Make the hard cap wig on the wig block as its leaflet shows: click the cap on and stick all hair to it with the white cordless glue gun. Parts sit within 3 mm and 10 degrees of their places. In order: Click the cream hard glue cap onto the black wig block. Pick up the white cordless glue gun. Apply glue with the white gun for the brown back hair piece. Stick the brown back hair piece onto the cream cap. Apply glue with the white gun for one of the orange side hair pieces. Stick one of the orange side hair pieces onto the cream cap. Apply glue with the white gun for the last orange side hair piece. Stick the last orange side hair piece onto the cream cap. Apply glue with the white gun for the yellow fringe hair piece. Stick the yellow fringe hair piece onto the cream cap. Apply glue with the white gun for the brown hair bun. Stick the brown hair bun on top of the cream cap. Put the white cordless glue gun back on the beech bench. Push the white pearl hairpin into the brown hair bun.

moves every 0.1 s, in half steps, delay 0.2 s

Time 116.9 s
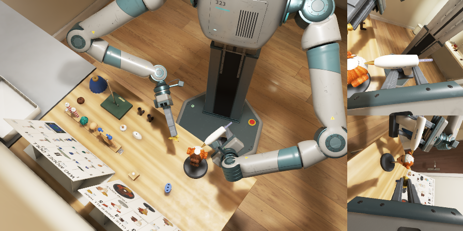C562 R490814396525544414490413452014e400748478 L540818402497558581568442544043e621750360

L502496501500500500497
hold
hold
L502498501
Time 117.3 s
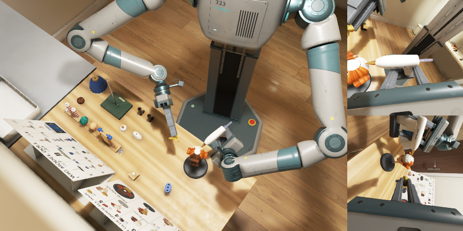C562 R490814396525544414490413452014e400748478 L539817401497558581568441544047e620749360

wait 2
R534494501 L502474501
R568488500500500503500 L507454501
R605484498 L534452489
R626486494e578574396 L566468477
R623492484e585564381 L589482470
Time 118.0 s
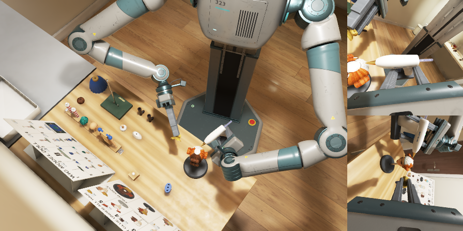C562 R494813396525544414490413452014e402751475 L539814401497558581568441544047e621748359

R604502474e579550392 L593488468
R561512467 L567492479
R525518468 L536494490
R503514480
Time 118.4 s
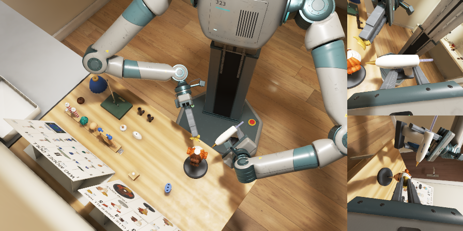C562 R514812393524545414491413452014e416762458 L552810397497558581568442544047e632744360

L500498503
hold
hold
R500498500
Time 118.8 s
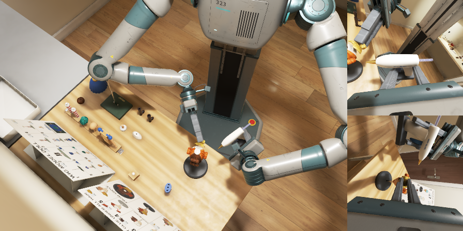C562 R517814389524545414491413452014e419764453 L556810395497558581568442544047e636743360

hold
hold
R496504495506502492500
R493508487511504486500
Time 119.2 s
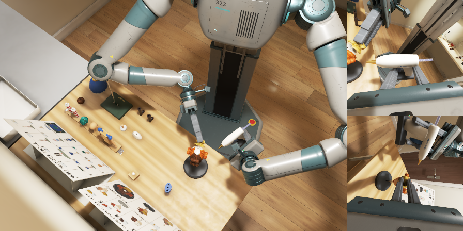C562 R517814389524545414491413452014e419764453 L556810395497558581568441544047e636743360

R493510482511504486500
R494508485
hold
hold
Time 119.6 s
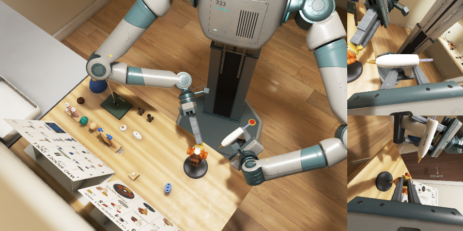C562 R516816387525547416486416448014e418762453 L556810396497558581568441544047e636743360

hold
hold
hold
hold
hold
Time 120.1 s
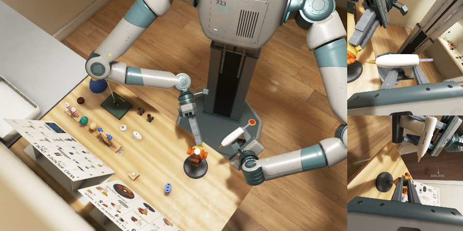C562 R516816386526547416484416448014e417762453 L556810396497558581568441544047e636743360

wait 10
R498500499
hold
hold
R500500500
hold
hold
hold
R500500500500500500512
hold
hold
hold
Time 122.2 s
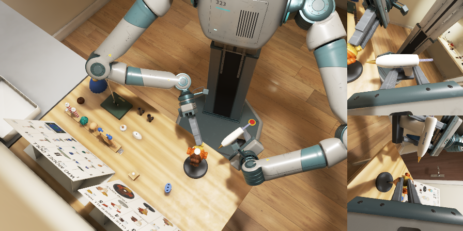C562 R516816386526548416484416448025e417762453 L556810396497558581568441544047e636743360

hold
hold
hold
R498490516
R495480529
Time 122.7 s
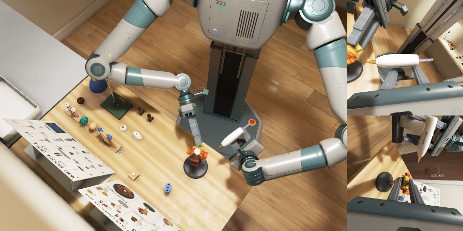C562 R516816386526548416484416447026e417762453 L556810396497558581568441544047e636743360

R494474541
R487472543497500500524
R462466536492502501500
R430460524482504504500
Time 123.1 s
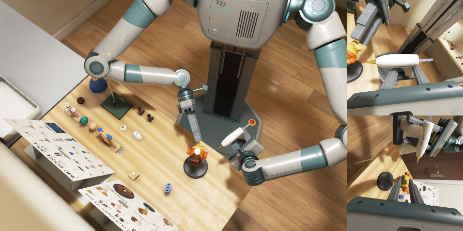C562 R515813391526548416484416447026e416761455 L556810395497558581568441544047e636743360

R392458502471504505500
R367458485464500507500e425422594
R352458482463494509500e423404600
R350454488466488511500 L496496502
